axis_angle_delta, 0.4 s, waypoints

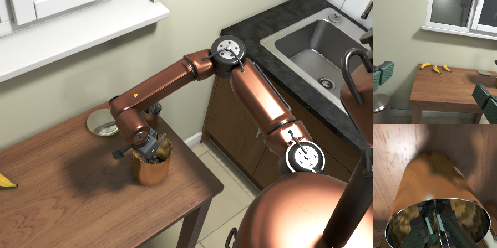R 518 -343 837, -17 -31 -94, 87 -49 1, 5. L 539 475 1065, 71 -70 -7, -71 -70 -12, 138. Camera 392 465 2034, 2 -64 -77, -97 -19 13

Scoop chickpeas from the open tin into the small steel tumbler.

right position: 0.3 0.6 0.4; rotation: 0.87 -0.50 0.00 5.6; gripper: 0.0
left position: 0.0 0.0 0.0
